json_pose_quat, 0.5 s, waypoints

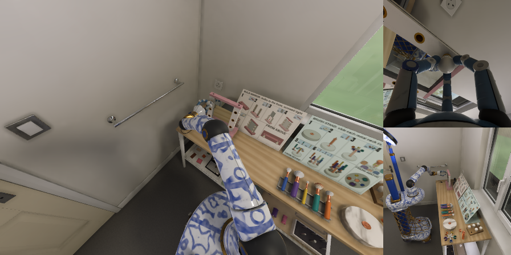R 708 334 232, 96 -29 -1, 6 14 99, 27, tips 0 -23 146, 19 11 146, -18 10 146. Base. Head 22 50. Camera 12 180 809, 60 24 -77, 38 -93 0
{"arm": {"position": [0.708, 0.334, 0.232], "rotation": [0.596, 0.538, 0.465, 0.373], "gripper": 0.027, "thumb": [0.000, -0.023, 0.146], "index": [0.019, 0.011, 0.146], "middle": [-0.018, 0.010, 0.146]}, "base": [0.000, 0.000, 0.000], "head": [0.385, 0.871]}

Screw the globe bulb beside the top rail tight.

{"arm": {"position": [0.708, 0.335, 0.232], "rotation": [0.289, 0.704, 0.089, 0.642], "gripper": 0.013, "thumb": [0.000, -0.012, 0.142], "index": [0.006, 0.002, 0.140], "middle": [-0.005, 0.002, 0.140]}}
